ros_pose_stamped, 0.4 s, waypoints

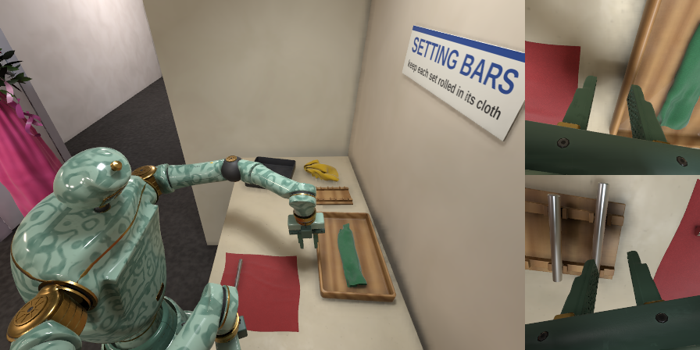R 454 -216 85, 0 1 -100, -36 93 1, 33. L 669 109 88, 13 -1 -99, 99 -5 13, 35. Base. Camera 582 -481 786, -8 82 -57, 100 5 -5
right_pose: {position: {x: 0.4542, y: -0.2161, z: 0.0851}, orientation: {x: -0.181, y: 0.983, z: 0.006, w: 0.001}}
right_gripper: {position: 0.0329}
left_pose: {position: {x: 0.6688, y: 0.1088, z: 0.0878}, orientation: {x: 0.723, y: 0.688, z: 0.045, w: 0.047}}
left_gripper: {position: 0.0351}
base: {forward: 0.0000, left: 0.0000, turn_left: 0.000}

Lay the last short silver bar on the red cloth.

right_pose: {position: {x: 0.4599, y: -0.2714, z: 0.0762}, orientation: {x: -0.039, y: 0.999, z: 0.005, w: 0.001}}
left_pose: {position: {x: 0.6690, y: 0.1091, z: 0.0877}, orientation: {x: 0.723, y: 0.688, z: 0.045, w: 0.047}}
